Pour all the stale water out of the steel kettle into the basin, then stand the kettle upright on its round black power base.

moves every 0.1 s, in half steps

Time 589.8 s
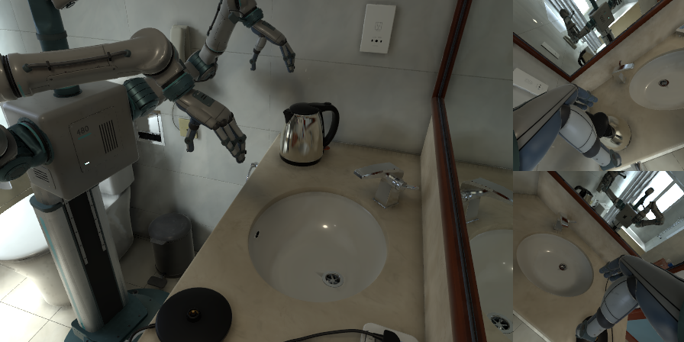C532 R479594428500600501597500477093t515490622i521603619m504605623r487605619l472601598e376554395 L512583536500600500402500521093t515510622i521397619m504395623r487394619l472398598e451599589

hold
Lt500502500i500498499m500499500
Lt500509498i500490495m500494497r500497499l500499500
Lt498518493i500480488m500485491r500491495l499494496
Lt500522487i500476483m500479486r500480487l499489492
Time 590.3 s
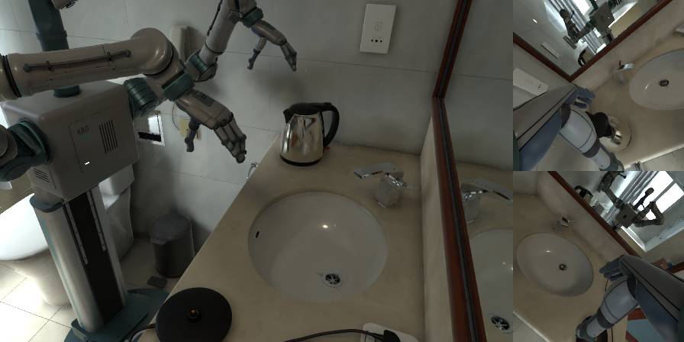C532 R479594428501600500597500477093t515490622i521603619m504605623r487605619l472601598e376554395 L512583536500600500402500521093t514523618i521381612m504384617r487388616l471395596e451599589

Lt502518485i500485486m500481485r500481485l498484485
Lt500509491i500492491m500490491r500486488l498485485
Lt500503495i500498495m500494493r500495494
Lt499501498i500499498r500495495
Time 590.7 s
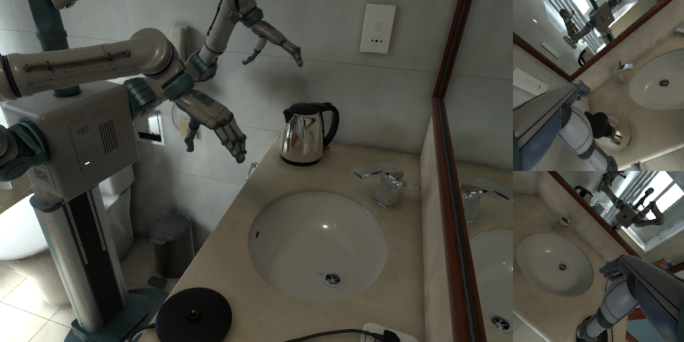C532 R479594428501600500597500477093t515490622i521603619m504605623r487605619l472601598e376554395 L512583536500600500402500521093t515537606i521370599m504369604r487371602l469378580e451599589

Lt500500499i500502501m501500500r500499499
R496492498502500498500 L508506501500494500500t500496503i500505505m500505505r500504504l501503504
R491482493504502496500 L520516504502484500500r500504504
R483472488509502495500 L530524505502474502500t500495503i500505505m500505505r500504504
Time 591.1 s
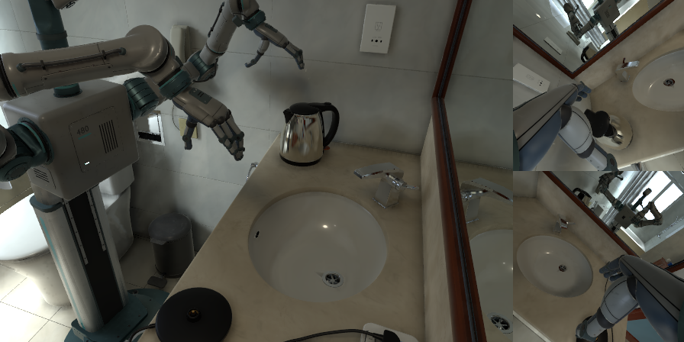C532 R478591427502600503597498476093t515490622i521603619m504605623r487605619l472601598e375554395 L515586537500600501401500513093t515534608i521374604m504373608r487373605l470381583e452599589

R479464486511502493500 L536528505502468502500t500500499i500501500m500501500r500502502
R479462486511504493500 L538530506502466502500t500492505i500505503m500503501
R479460488511504493500 L538528506502464502500t500499500i500501500m500501500
R477458488511502493500 L538526504502462502500t500492505i500505503m500503502
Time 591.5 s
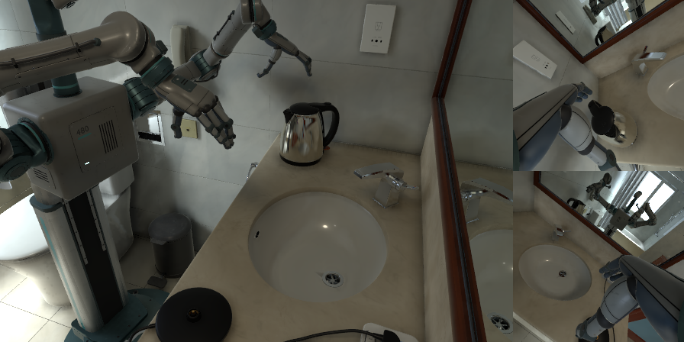C532 R473583424508599511596495474093t515490622i521603619m504605623r487605619l472601598e368555391 L523592538497600501401498487093t515529610i521378606m504376609r487375606l470381584e454597587

R477460486511502493500 L538524502502464502500t500499500i500499499m500499499
R477460484513504493500 L536520501502464502500t500501500i500499500m500500501
R477460484513504493500 L534518501502464502500t500503498
R477460486511504493500 L532516499502464502500m500500501
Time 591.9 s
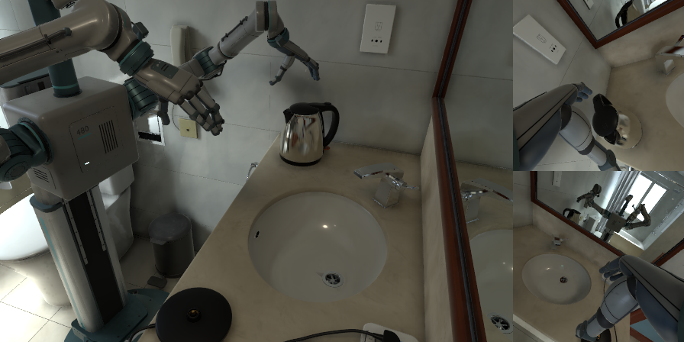C532 R468574421514597520595492471093t515490622i521603619m504605623r487605619l472601598e362557388 L531596538495600501409496459093t515529610i521377606m504376610r487375606l470381584e458594583

R479460486511502493500 L528512499502464502500
R479460486511502493500 L524508498500464502500
R477462486511504493500 L522504498500464502500
R477460486511504491500 L520504500500464500500
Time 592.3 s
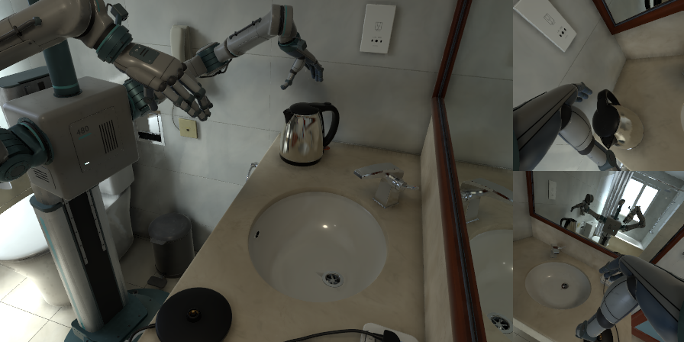C532 R464565419520594527594489468093t515490622i521603619m504605623r487605619l472601598e357559386 L536597538493600500424494436093t515529610i521377606m504376610r487375606l470381584e462589577

R477460486511504491500 L516504504500466500500e506468478
R479460486511502493500 L509506511500464500500e497464486
R481464488511502493500 L504506518500464496500e493464491
R483468490511502495500 L501516530502466496500e488474501
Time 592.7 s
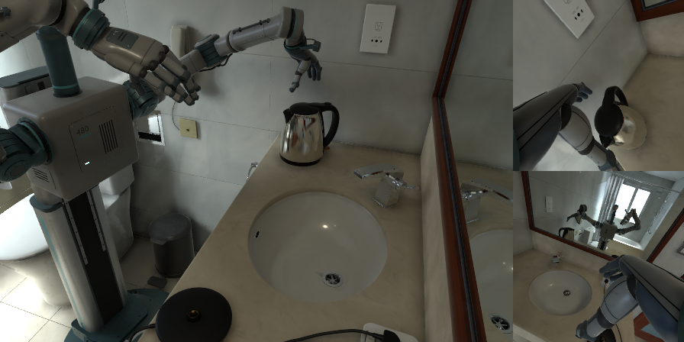C532 R459557416526590534593486465093t515490622i521603619m504605623r487605619l472601598e352561385 L538599541495600498444496417093t515529610i521377606m504376610r487375606l470381584e462581573

R483472490509502495500 L498526544503466494500e483486512
R490482495504502496500 L495534548503468494500e482494516
L495538550505472494500e484502519
R500500500 L499530536504482496500
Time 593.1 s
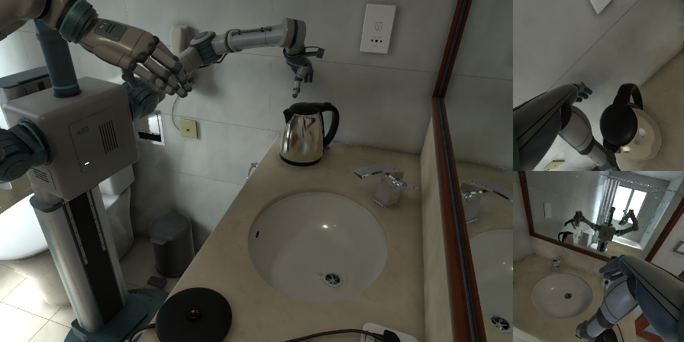C532 R458553415529589537592485463093t515490622i521603619m504605623r487605619l472601598e351562384 L537606552500600500464500407093t515529610i521377606m504376610r487375606l470381584e459580577

L500514516
R500500498
hold
Lt500499501i500501501m500502501r500502501l500501502
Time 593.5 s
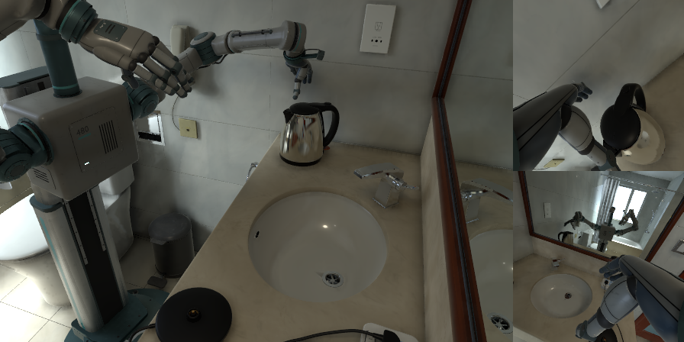C532 R458553415528589537592486463093t515490622i521603619m504605623r487605619l472601598e351562384 L537607553500600500465500406093t515529610i521377606m504376610r487375606l470381584e458581577

L510516499500498500500t500498504i500501500m500501500r500503503l501503503
L526540499500496500500t500495503i500502501m500502501
L528560499500496500500t500500501i500502502m500502502
L516572500t500497501i500500501m500501500r500503502l501502502
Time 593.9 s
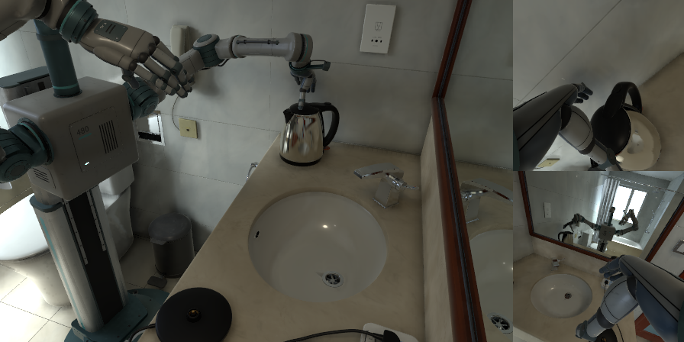C532 R458553415528589537592486463093t515490622i521603619m504605623r487605619l472601598e351562384 L542616553500600500467500406093t515527613i521379608m504378612r487378609l471384587e461582576

L504570500t500493504i500502501m500502500r500504502l501502503
L500556500t500498502i500505504m500504504r500508505
L500536500t500498501m500509507r500506504l500503503
L500516500i500504503m500503503r500505503l500505504
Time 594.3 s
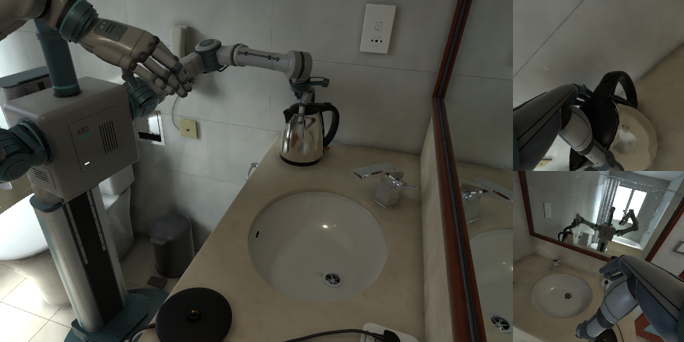C532 R458553415528589537592486464093t515490622i521603619m504605623r487605619l472601598e351562384 L542627553500600500467500406093t515522617i521384611m504384616r488385614l472388590e461586577

Lt500504498i500505504m500505504
Lt501497501i500504502m500501500r500503502l500505504
Lt501489505i500507503m500504502r500504503l500504503
Lt500495501i500506503m500505503l500505504
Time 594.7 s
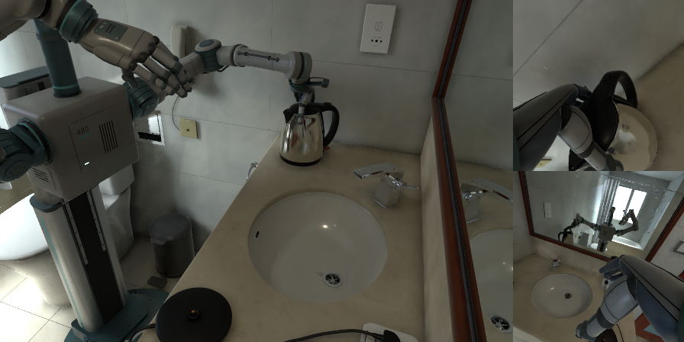C532 R458553415528589537592486464093t515490622i521603619m504605623r487605619l472601598e351562384 L542627553500600500467500406093t515517619i521390615m504387618r488389617l472394595e461586577

Lt500498500i500503502m500504503r500505503l500505503
Lt500500501i500502502m500504503r500506502l500504503
Lt500498502i500497499m500505503r500506502l500504502
Lt500496502i500497498m500501500r500501500
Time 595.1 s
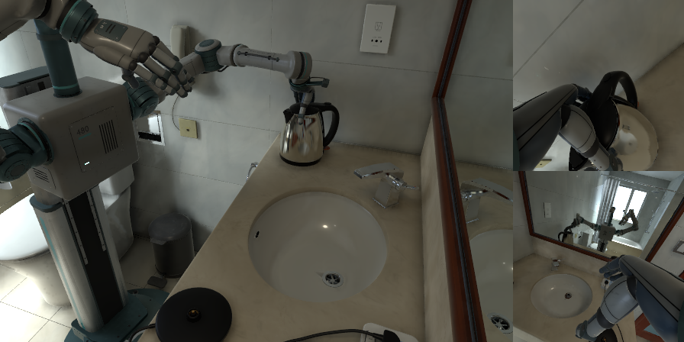C532 R458553415528589537592486464093t515490622i521603619m504605623r487605619l472601598e351562384 L542627553500600501467501406093t515515620i521390616m504391622r488395619l472399599e461586577

Lt500495502m500500499r500498499l500502501
Lt500495502l500499500
Lt500496502r500498499l500499500
Lt500496501i500502501m500502501l500498499
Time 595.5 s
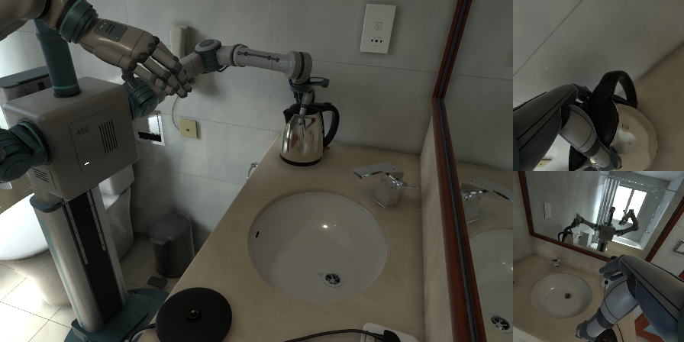C532 R458553415528589537592486463093t515490622i521603619m504605623r487605619l472601598e351562384 L542627553500600500467500406093t515512621i521389614m504389620r487392618l472399599e461586577

Lt500488502i500506502m500505501
L500500500t501479502i500509503m500508501r500501500
Lt501477503i500509503m500509502
Lm500509502
Lt500479502r500499500
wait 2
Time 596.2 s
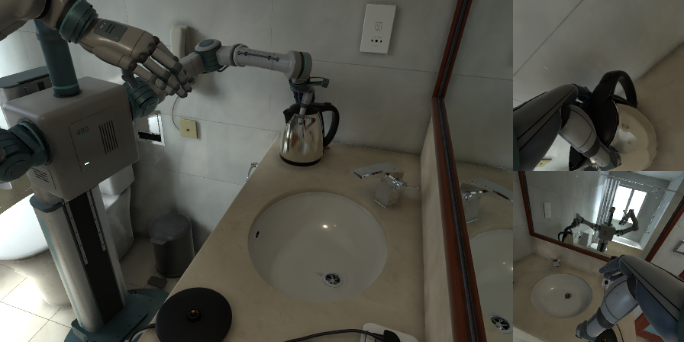C532 R458553415528589537592486464093t515490622i521603619m504605623r487605619l472601598e351562384 L542627552500600500467500406093t515509622i521392616m504390620r487391617l472398598e461586577

L498500498500504500500r500501501
L497500492500512500500
L496500484500520500500m500510502r500503501
L494500475500526500500t497480502r501505502
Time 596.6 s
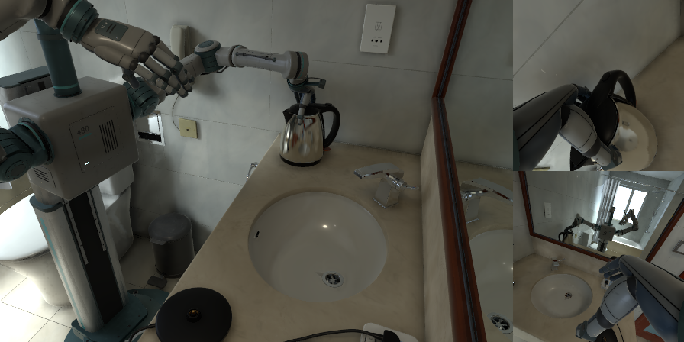C532 R458553415528589536592486464093t515490622i521603619m504605623r487605619l472601598e351562384 L542627551500600500457500409093t517508622i521391615m504390620r487392618l472398598e460588579

L491500471500532500500
L489500471500536500500t496480502i499509503m501511502r501503501
L489500473500538500500
L491498473498540500500
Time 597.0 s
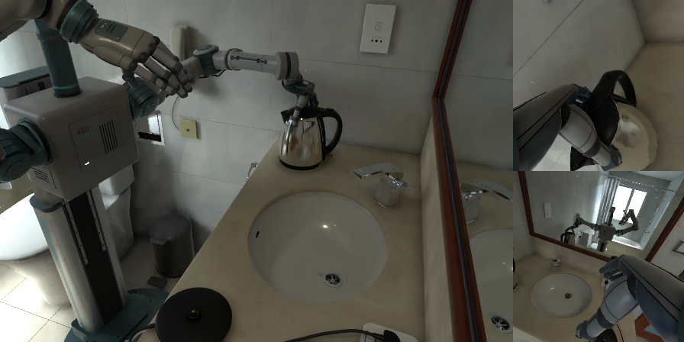C532 R458553415528589537592486464093t515490622i521603619m504605623r487605619l472601598e351562384 L540627545500600500435500424093t517508622i521391615m504390620r488392618l472398598e458592582

L490498475498538498500t494480502i500509503
L490498475500538498500
L490498477500538500500
L492498479500538500500
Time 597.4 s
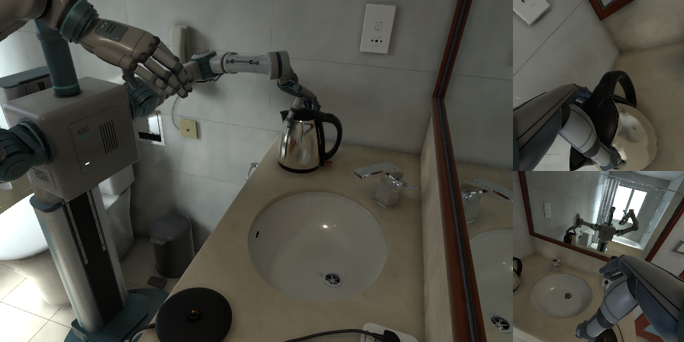C532 R458553415528589537592486464093t515490622i521603619m504605623r487605619l472601598e351562384 L539627540499600500417500445093t515509622i521392616m504390620r488392618l472398598e456597586

L492498481500540498500
L492498483498540498500
L492498483498540500500
L491496485500538498500
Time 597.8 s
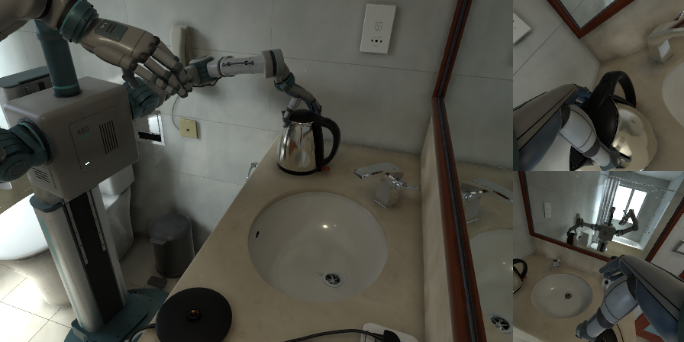C532 R458553415528589537592486464093t515490622i521603619m504605623r487605619l472601598e351562384 L537627537499600500404499471093t515509622i521392616m504390620r487392618l472398598e453602588

L493496485500540498500
L493496487500538500500
L493496489500538498500
L495496491498538498500
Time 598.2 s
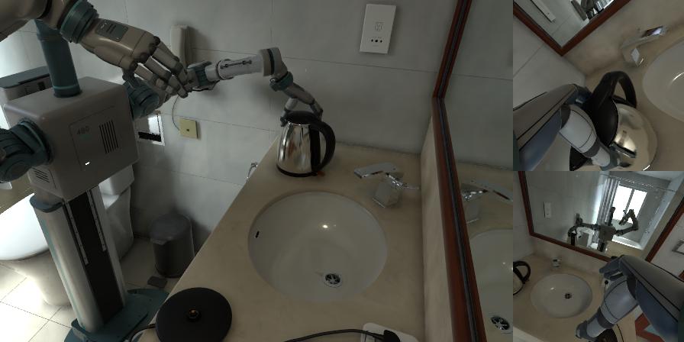C532 R458553415528589537592486464093t515490622i521603619m504605623r487605619l472601598e351562384 L536627534500600500400500499093t515509622i521392616m504390620r487393618l472398598e451607590

L495496493498538498500
L495496493500538498500t495480502m502510502r501502501
L494496495500540500500
L496496496500540500500
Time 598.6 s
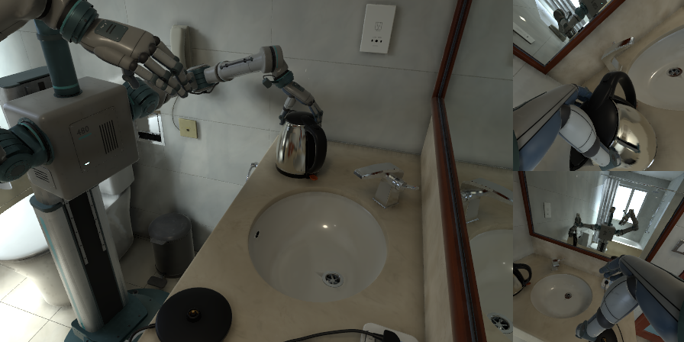C532 R458553415528589537592486464093t515490622i521603619m504605623r487605619l472601598e351562384 L535627533499600500404499528093t514509622i522393616m504391621r488392618l472398598e449611591

L496498498498538498500
L496498498498536498500t497478502i499508502m501511502r501503501l500501500
L496498500500538498500
L498498500500538498500
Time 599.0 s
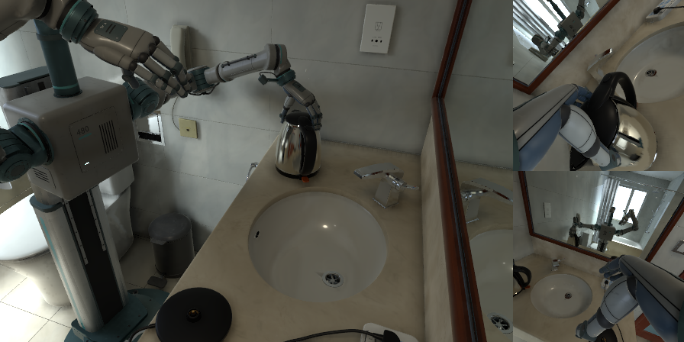C532 R458553415528589537592486464093t515490622i521603619m504605623r487605619l472601598e351562384 L535627532500600500415500553093t515509622i522393616m504391621r488393619l472399598e448612591

L498498500500536500500
L498498500500534500500
L498498500498528498500
L498498500498522498500t496479502i499506502l500501501
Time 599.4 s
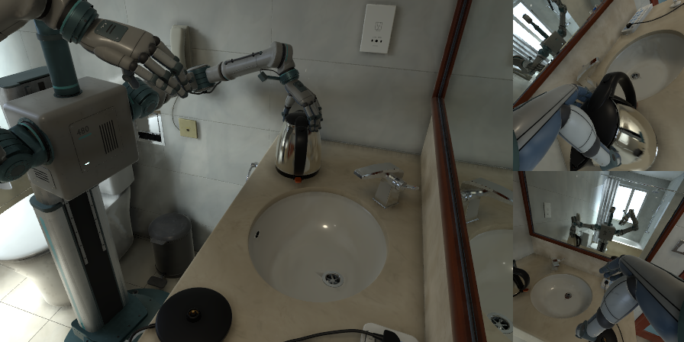C532 R458553415528589537592486464093t515490622i521603619m504605623r487605619l472601598e351562384 L534627532500600500429500571093t515509622i522394616m504391621r488393619l472399598e449611591

L500498502500516500500t498490501i499503501m501505501r500501500l500500501
L500496502t500501500i500499500m500499500r500499500l500499500
Lt500502499i500498499m500497499r500497499l500497498
Lt499504498i500496497m500496497r500496498l500494496
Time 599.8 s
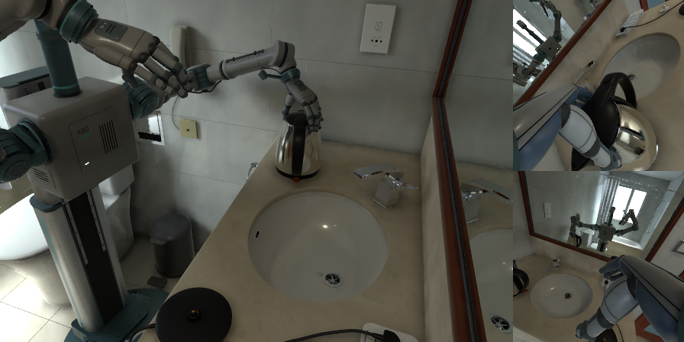C532 R458553415528589537592486463093t515490622i521603619m504605623r487605619l472601598e351562384 L534627532500600500433500574093t515511621i521392616m504389620r487391618l472397598e450609591

Lt498509496i500487491m500489492r500487491l500490492
Lt502515494i500489493l500491493
Lt499511495i500494496l499494495
L500490498t499507496i500495496m500494495r500493494l498492492
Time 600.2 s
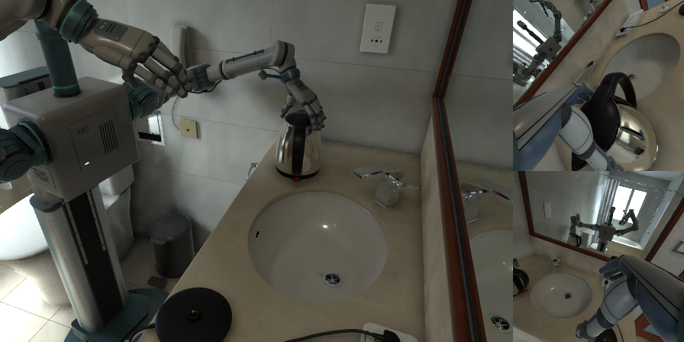C532 R458553415528589537592486464093t515490622i521603619m504605623r487605619l472601598e351562384 L534627532500600500433500574093t515525615i522381608m504379613r487379609l471387590e450610591

L500472498t499513489i500489491m500489490r500492493l497490489
L500450496502500498500m500490491r500492493
L499434492506502499500r500493493l499496494
L500434482514502497500l499497496
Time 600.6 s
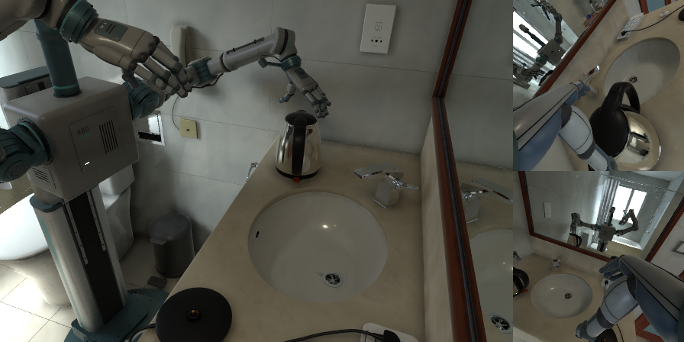C532 R458553415528589537592486464093t515490622i521603619m504605623r487605619l472601598e351562384 L534615531501600504433498575093t514537605i522370600m504368603r487369601l469378579e452604589

L501448466523504492500e524444476
L502468454529504489500
L503486452533504489500
L502494454534502485500
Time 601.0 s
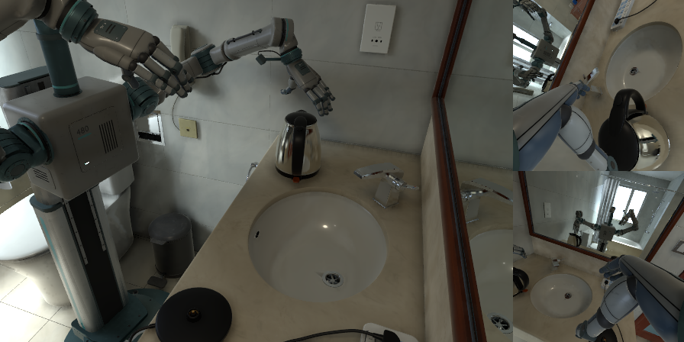C532 R458553415528589536592486463093t515490622i521603619m504605623r487605619l472601598e351561384 L535608522509596526435486574093t514537605i522370599m504368603r487368599l468376577e457592583

L500504456530502485500
L498510458530502485500
L500516458530500483500
L500522458528498481500
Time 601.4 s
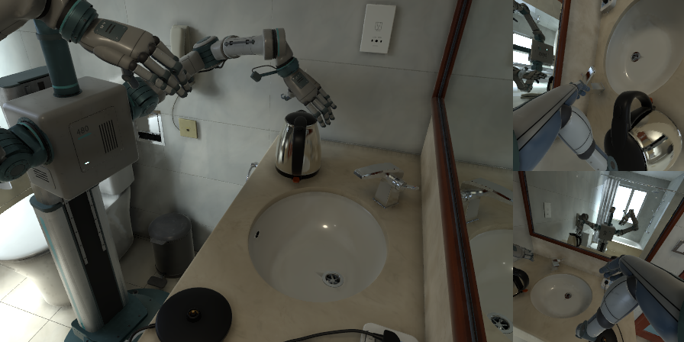C532 R458553415528589536592486463093t515490622i521603619m504605623r487605619l472601598e351561384 L536610514521585548432477570093t514537605i522370599m504368603r487368599l468376577e460584577

L500526458528498481500
L500530460528498479500
L500534460526498478500
L502540462524496478500
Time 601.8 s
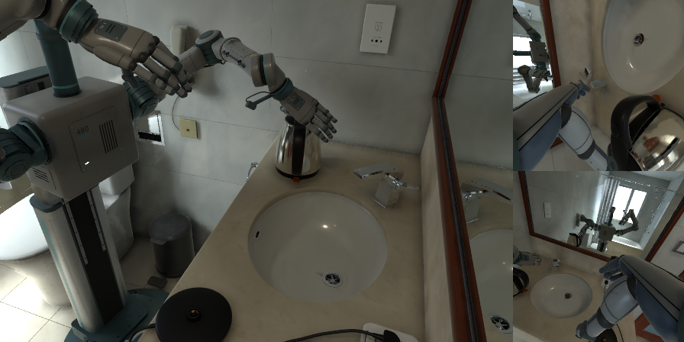C532 R458553415528589536592486463093t515490622i521603619m504605623r487605619l472601598e351561384 L537616505532569565427475563093t514537605i522370599m504368603r487368599l468376577e464577568

L501542464524496476500
L499546464525496474500
L499550466523496474500
L499554468521494472500
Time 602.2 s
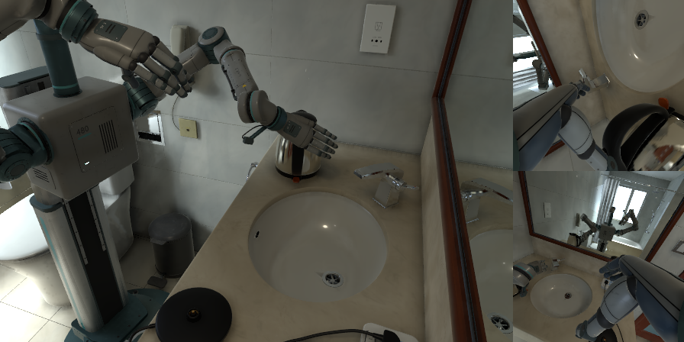C532 R458553415528589536592486463093t515490622i521603619m504605623r487605619l472601598e351561384 L537626498540549577419479555093t514537605i522370599m504368603r487368599l468376577e469572555

L499556468519494472500
L501558470517494471500
L503560472517494471500e522518414
L500558476515494473500
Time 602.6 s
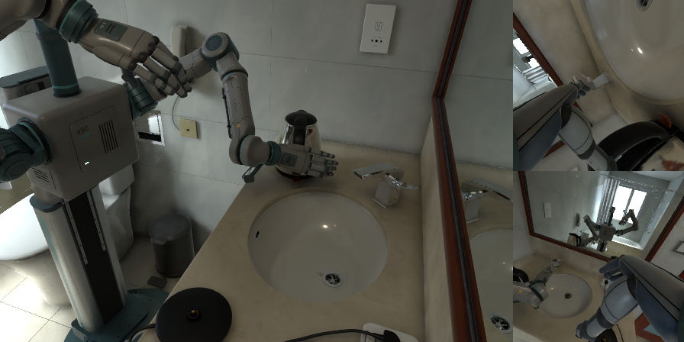C532 R458553415528589536592486463093t515490622i521603619m504605623r487605619l472601598e351561384 L538637492545529585413491549093t514537605i522370599m504368603r487368599l468376577e474573536

L500554480512494475500
L500540484508496481500
hold
L500504500
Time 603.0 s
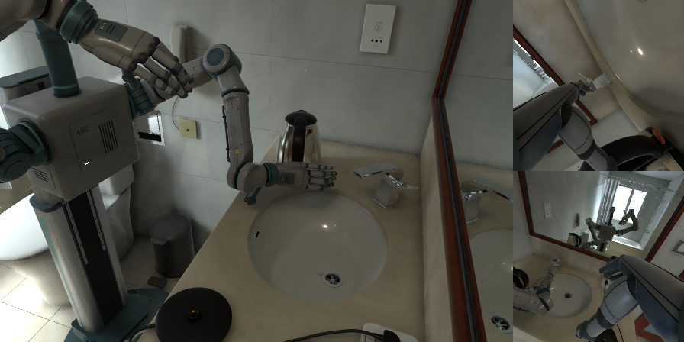C532 R458553415528589537592486463093t515490622i521603619m504605623r487605619l472601598e351561384 L538644489546519587412499547093t514537605i522370599m504368603r487368599l468376577e475578523

hold
hold
Lt505497502i500499499
Lt532478511i501496498m500497500r500499500
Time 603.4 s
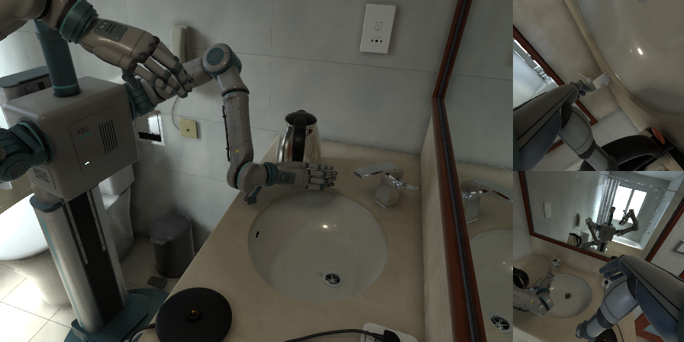C532 R458553415528589537592486464093t515490622i521603619m504605623r487605619l472601598e351561384 L538644489546520587412498547093t518536607i522369599m504368603r487368599l468376577e475578523

Lt559445507i503494496m500492500r499496499l499500501
Lt562413488i504495497m500487496r497494497l496502502
Lt529398466i504494495m500486494r496495497l494503503
Lt487411460r497497497l494503503
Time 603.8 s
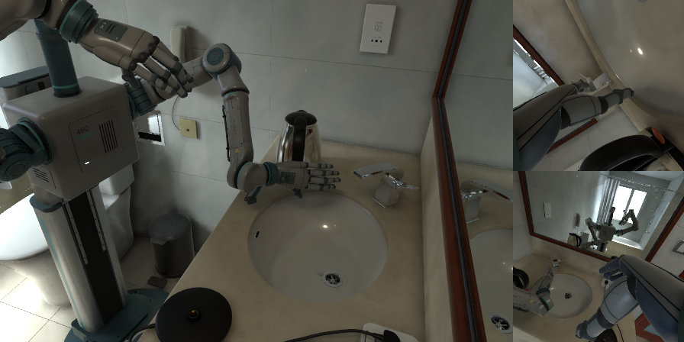C532 R458553415528589537592486463093t515490622i521603619m504605623r487605619l472601598e351561384 L538644489546520587412498547063t587435591i526361594m504352598r484361596l463379580e475578523

Lt470445475m500497498r498497496
Lt478478491i500501502m500500501
Lt490495501i499513511m501508508r500501501l499501501
Lt500502503i498532518m501526517r501515513l501507507
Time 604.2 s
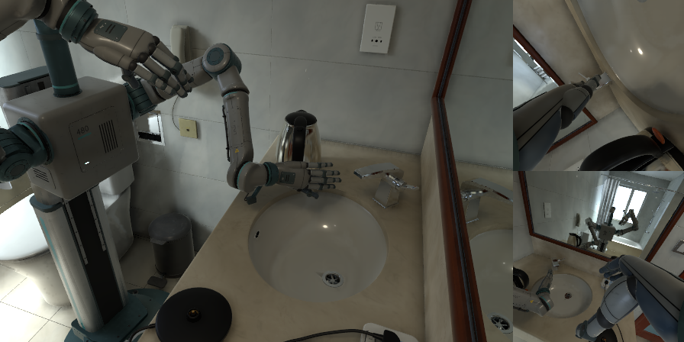C532 R458553415528589537592486464093t515490622i521603619m504605623r487605619l472601598e350561384 L538644489546520587412498547022t560399575i526368600m504356603r483361594l461380581e475578523

Lt502504504i497542514m501541518r502532517l503521515
Lt504505504i498536506m500545509r503542514l505535514
Lm500530502r502536505l505534507
Li500509499r501522501l503522501
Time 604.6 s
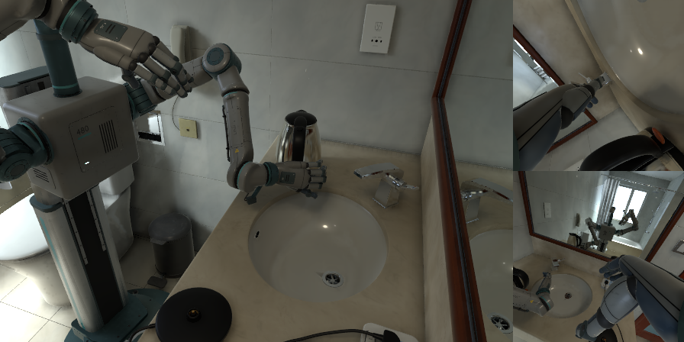C532 R458553415528589537592486464093t515490622i521603619m504605623r487605619l472601598e351561384 L538644489546520587412498547000t564403580i523409611m505404617r486406611l466418597e475578524

Li500503499m500505499r501510499
Ll500503500
L502496516500502500500r500502500
L506492545l500501500e499492548
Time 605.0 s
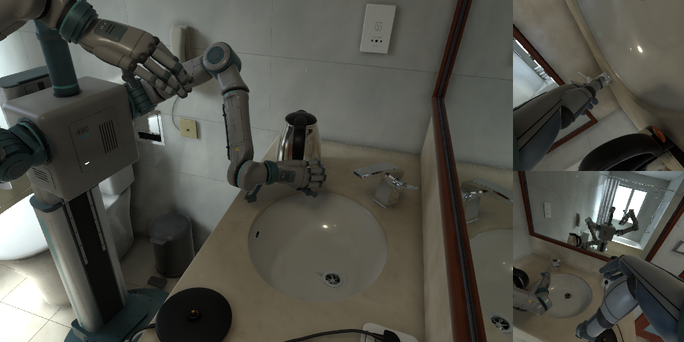C532 R458553414528589537592486463093t515490622i521603619m504605623r487605619l472601598e351561384 L539643492546519586412498548000t564404580i524411610m505407616r486413611l467423596e475577525

L507490569500502500500e497492568
L510492579500504500500e493490576
L511496575e491492569
L508498565e490498559
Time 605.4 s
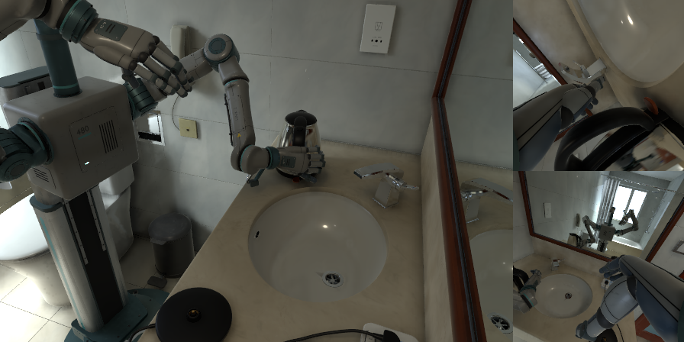C532 R458553415529589537592485464093t515490622i521603619m504605623r487605619l472601598e351562384 L540642508548520585413498549000t564404580i524411610m505407616r486413611l467423596e474575540

L507498551i500505500m500505500r501505499l501504500
L506500541i500506499m500506499r501506499
L505500529i499507499m500508499r501507499l501505499
Li499508498m500509498r500507498l501505499
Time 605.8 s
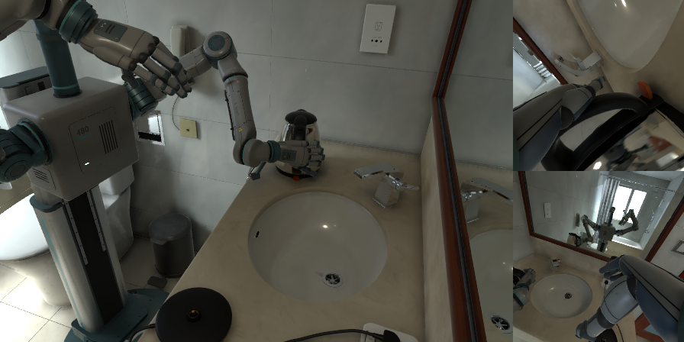C532 R458553415528589537592486463093t515490622i521603619m504605623r487605619l472601598e351562384 L541642516548520586413498549000t564404580i523418609m505414615r487420610l468428596e472575548

Li499508498m500509498r500508498l501505499
Lt501501500i500501500m500502500r500501500l500502499
Lt500501500i500514495m500516494r501515495l502512496
Li500514495r501515494l502512495
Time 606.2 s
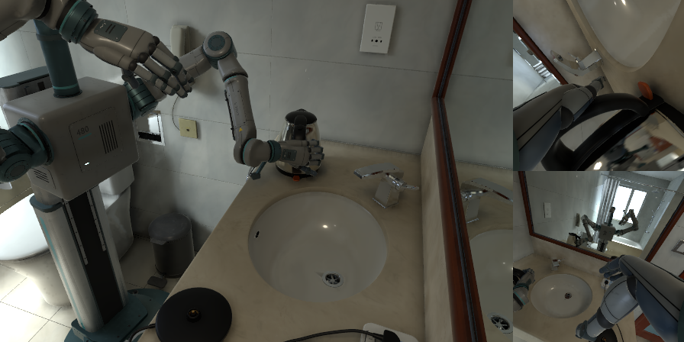C532 R458553415528589537592486463093t515490622i521603619m504605623r487605619l472601598e351562384 L542642516548519586413498549000t564404580i523430606m505428611r488432607l470438593e472575549

Li499513494m500515493r501514493l501511495
Li499512492m500513491r501512492l501510493
Li499511492m500512491r500512491l501510493
Li500512491m500513490r500512490l501510492
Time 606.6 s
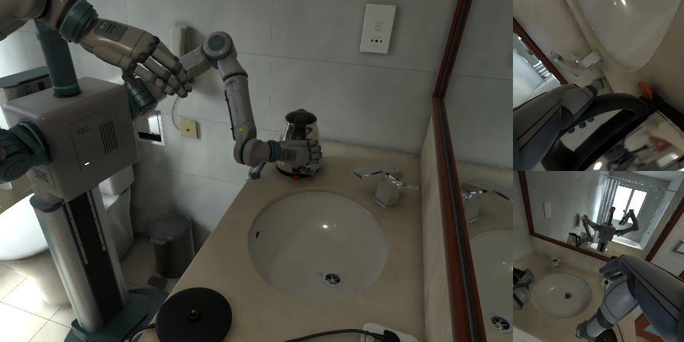C532 R458553415528589537592486464093t515490622i521603619m504605623r487605619l472601598e351562384 L542642516548520586413498549000t564405579i521446596m505445600r488449596l471451585e472575549

Li500512489m500513488r501512488l501510491
Li500512488m500513486r501512487l501510490
Li500511487m500512486r500511486l501509489
Li500499500m500499500r500499500l500499500
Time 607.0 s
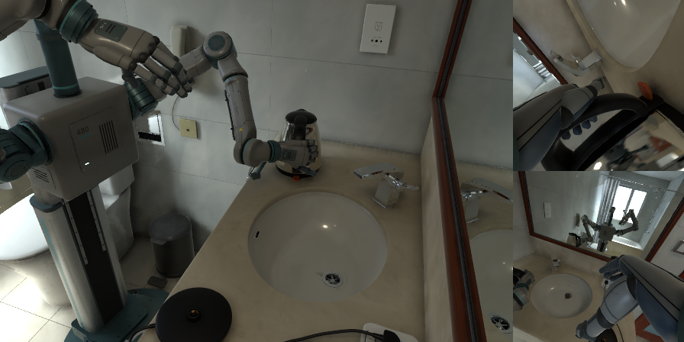C532 R458553415528589537592486464093t515490622i521603619m504605623r487605619l472601598e351562384 L542642516548520586413498549000t564405580i522460582m505461584r489463580l473463573e472575549

Li500500499m500500499r500499500l500499500
Li500500498m500500498r500500499l500500499
Li500501497m500501497r500501497l500500499
Li500501496m500501495r500501496l500500499
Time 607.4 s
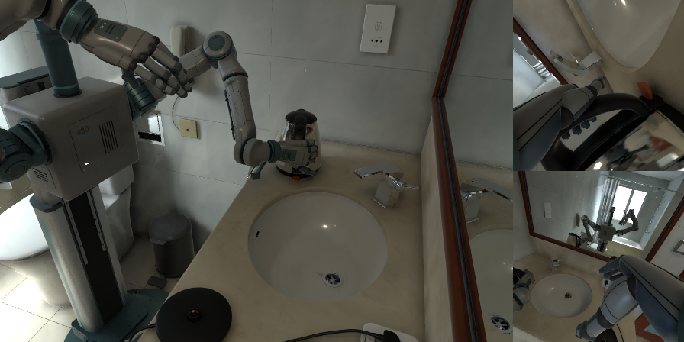C532 R458553415528589537592486464093t515490622i521603619m504605623r487605619l472601598e351562384 L542642516548520586413498549000t564405580i522459581m505460584r489462580l473462573e472575549

Li500501495m500501495r500501496l500500498
Lm500501495r500501496l500501498
Li500501494m500502493r500501495l500501497
Li500501494m500501493r500501495l500501497
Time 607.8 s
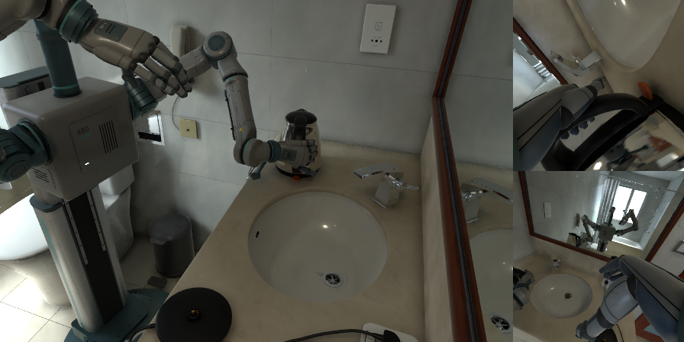C532 R458553415528589537592486464093t515490622i521603619m504605623r487605619l472601598e351562384 L542642516548520586413498549000t564405580i522461576m505462578r489463575l473462571e472575549

Lm500501494r500501495
Li500501495m500501495
Li500501497r500501497
hold
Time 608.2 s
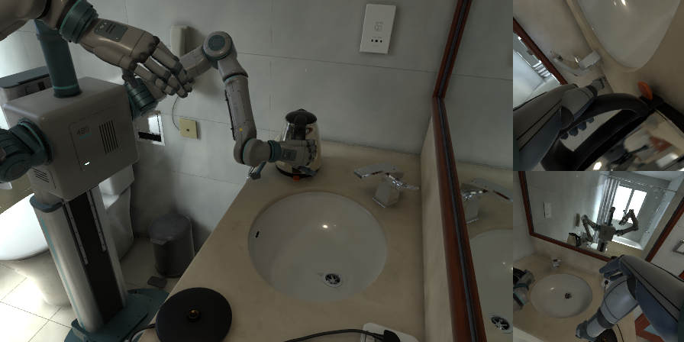C532 R458553415528589537592486464093t515490622i521603619m504605623r487605619l472601598e351562384 L542642516548520586413498549000t564405580i521463573m505464575r489465573l473463570e472575549

Li500500497m500500497
Li500500497m500500497r500500497
Ll500500499
Li500500497m500500496r500500497
Lm500500497
Lr500500498
Li500500497m500500497r500500498
hold
Lr500500498
Li500500499m500499499r499500500
Lr500500499
Li501500498m500499498
hold
Li500500496m500500495r500500496l500501498
hold
